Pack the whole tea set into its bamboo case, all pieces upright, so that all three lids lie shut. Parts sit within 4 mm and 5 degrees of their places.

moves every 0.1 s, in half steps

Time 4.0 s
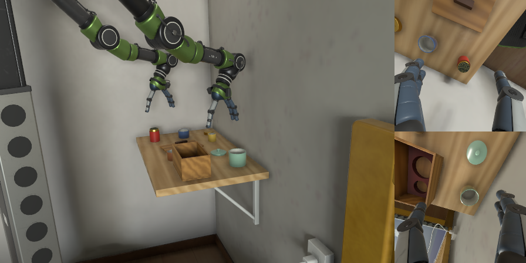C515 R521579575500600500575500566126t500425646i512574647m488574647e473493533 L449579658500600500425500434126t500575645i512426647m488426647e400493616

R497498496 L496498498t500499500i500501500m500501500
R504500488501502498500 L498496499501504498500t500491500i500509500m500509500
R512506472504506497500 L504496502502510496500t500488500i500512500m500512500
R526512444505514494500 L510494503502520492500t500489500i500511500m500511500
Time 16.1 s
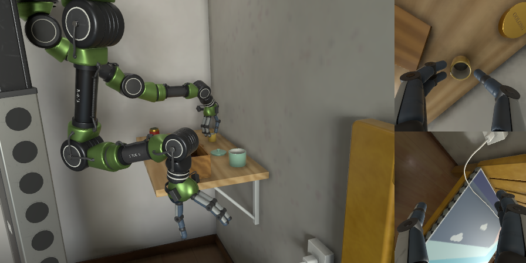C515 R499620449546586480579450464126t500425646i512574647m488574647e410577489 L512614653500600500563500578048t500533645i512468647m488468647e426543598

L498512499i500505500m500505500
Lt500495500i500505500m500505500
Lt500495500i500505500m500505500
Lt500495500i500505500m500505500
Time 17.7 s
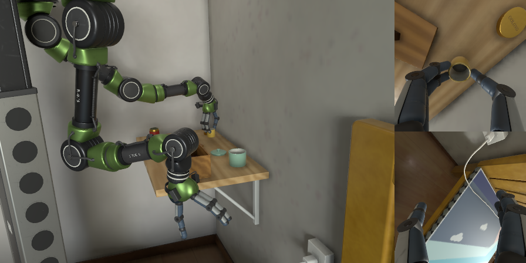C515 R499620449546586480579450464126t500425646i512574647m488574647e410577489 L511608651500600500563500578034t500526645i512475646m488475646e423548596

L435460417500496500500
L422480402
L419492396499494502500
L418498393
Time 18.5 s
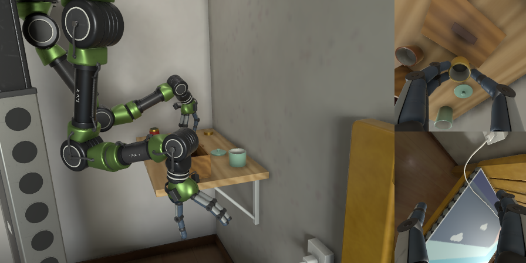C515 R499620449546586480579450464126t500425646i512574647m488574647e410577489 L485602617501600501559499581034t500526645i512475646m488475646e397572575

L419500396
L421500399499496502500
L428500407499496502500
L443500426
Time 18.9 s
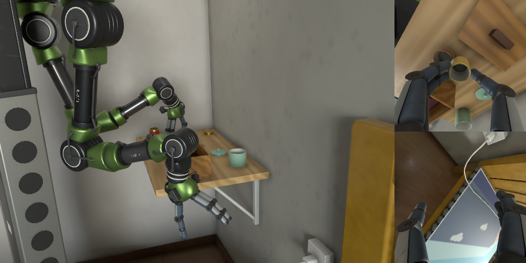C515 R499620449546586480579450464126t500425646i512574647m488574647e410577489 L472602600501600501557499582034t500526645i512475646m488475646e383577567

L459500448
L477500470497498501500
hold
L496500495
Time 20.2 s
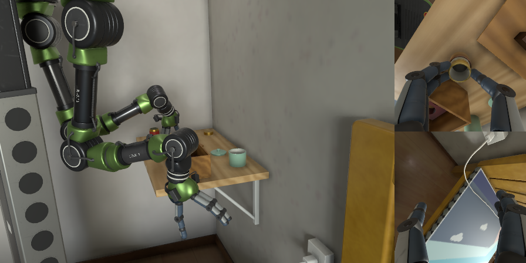C515 R499620449546586480579450464126t500425646i512574647m488574647e410577489 L467610593500600500556500583034t500526645i512475646m488475646e376579564

L498520499t500498500i500502500m500502500
L498512499t500501500i500499500m500499500
Lt500502500i500498500m500498500
Lt500503500i500496500m500496500
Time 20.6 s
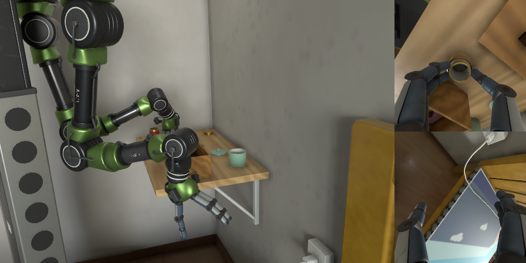C515 R499620449546586480579450464126t500425646i512574647m488574647e410577489 L467612593500600500556500583038t500529645i512474647m488473647e376579564

Lt500504500i500495500m500495500
Lt500510500i500489500m500490500
Lt500508500
Lt500506500
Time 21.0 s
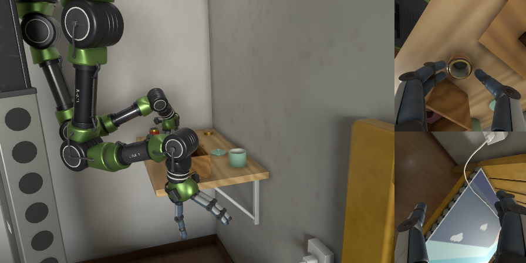C515 R499620449546586480579450464126t500425646i512574647m488574647e410577489 L467612593500600500556500583055t500537645i512464647m488465647e376579564

hold
Li500499500
L498504499t500501500m500499500
L498510499
L498516499
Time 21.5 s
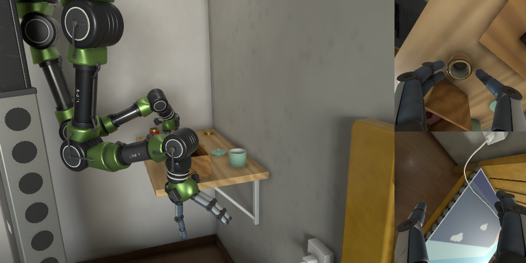C515 R499620449546586480579450464126t500425646i512574647m488574647e410577489 L467613593500600500556500583058t500538645i512463647m488463647e375579564

L497516501t500496500i500504500m500504500
L497512501t500495500i500505500m500505500
L498506499i500505500m500505500
L498502499t500495500i500505500m500505500
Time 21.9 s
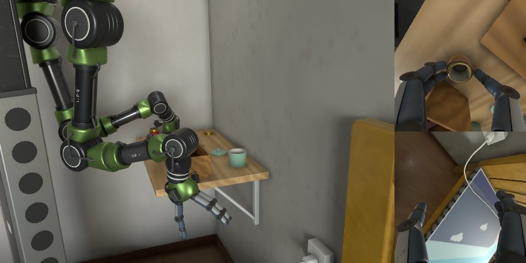C515 R499620449546586480579450464126t500425646i512574647m488574647e410577489 L467615593500600500556500583050t500534645i512467647m488467647e375579564

Lt500495500i500505500m500505500
Lt500495500i500505500m500505500
Lt500499500i500501500m500501500
Lt500497499i500503499m500503499
Lt500493499i500505499m500505499
Lt500491498i500507498m500507498
hold
Lt500491498i500508499m500508499
L498496499
L498480499502500501500
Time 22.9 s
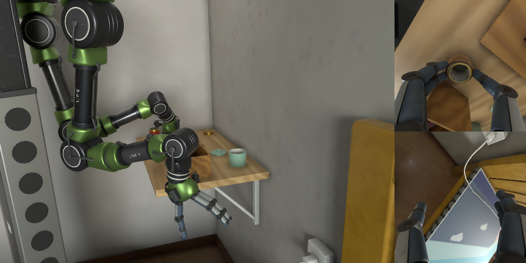C515 R499620449546586480579450464126t500425646i512574647m488574647e410577489 L467615593500600500556500583043t500530645i512470647m488470647e375579564

L498458504
L501438525
L503430551500498500500
L507442587
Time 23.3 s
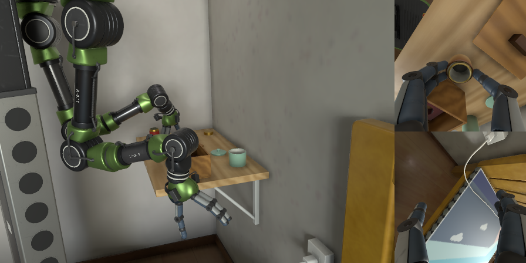C515 R499620449546586480579450464126t500425646i512574647m488574647e410577489 L468607597500600500556500583043t500530645i512470647m488470647e378578565

L510462613500496500500
L511482632500496500500
L510492638501496498500
L511494641501496498500
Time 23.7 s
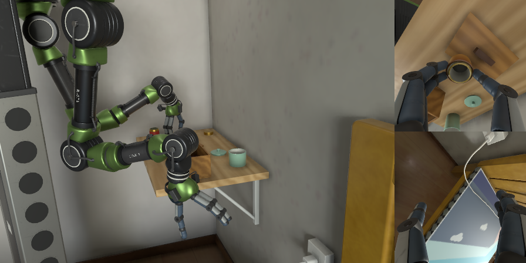C515 R499620449546586480579450464126t500425646i512574647m488574647e410577489 L470602618500600500554500584043t500530645i512470647m488470647e386576572

L510496638503496499500
L512496639503496499500
L512496639503496499500
L512496639501494498500
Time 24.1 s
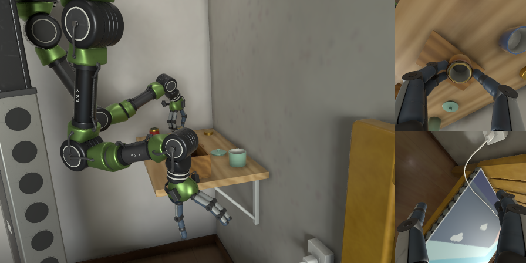C515 R499620449546586480579450464126t500425646i512574647m488574647e410577489 L472602642500600500552500586043t500530645i512470647m488470647e394572583

L510496638
L511496632501496498500
L511496624503496499500
L510496599
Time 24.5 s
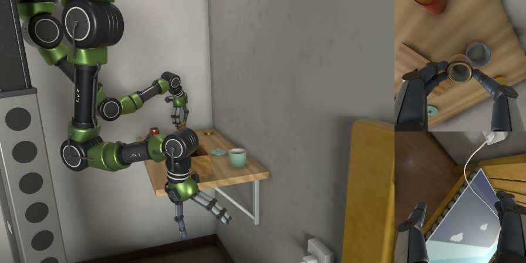C515 R499620449546586480579450464126t500425646i512574647m488574647e410577489 L474602666500600500549500587043t500530645i512470647m488470647e401564596

L507496571
L503496538
hold
hold
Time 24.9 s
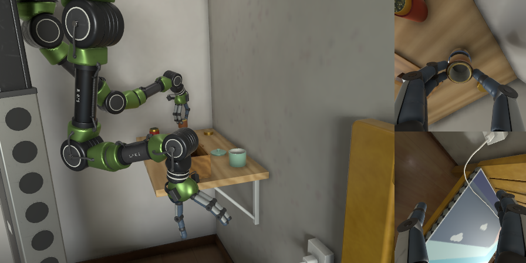C515 R499620449546586480579450464126t500425646i512574647m488574647e410577489 L475602675500600500549500587043t500530645i512470647m488470647e404559602

hold
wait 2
L501498498
hold
L501498498
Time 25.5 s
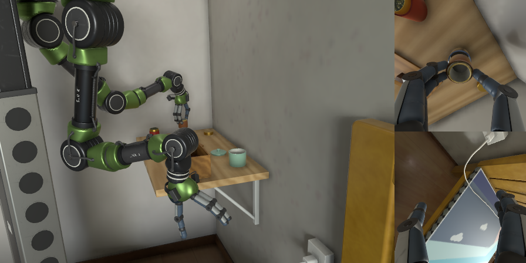C515 R499620449546586480579450464126t500425646i512574647m488574647e410577489 L476602675500600501549499587043t500530645i512470647m488470647e404559601

hold
hold
L499510497
L499524497497500501500
L499538497
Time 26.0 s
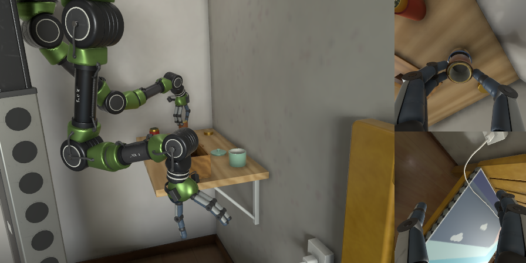C515 R499620449546586480579450464126t500425646i512574647m488574647e410577489 L476604675500600500549500587043t500530645i512470647m488470647e404560601

L498540499
L498536499
L498532499t500494499i500506499m500506499
L498520499t500498500i500502500m500502500
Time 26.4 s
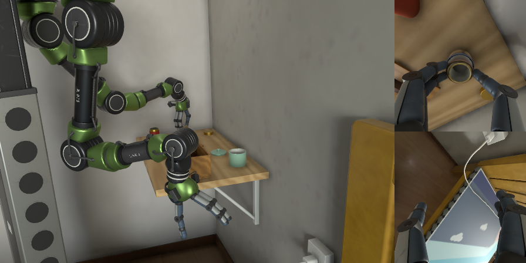C515 R499620449546586480579450464126t500425646i512574647m488574647e410577489 L476611675500600499549501587044t500531645i512470647m488470647e404560601

L498512499t500501500i500499500m500499500
Lt500502500i500498500m500498500
Lt500503500i500496500m500496500
Lt500504500i500496500m500496500
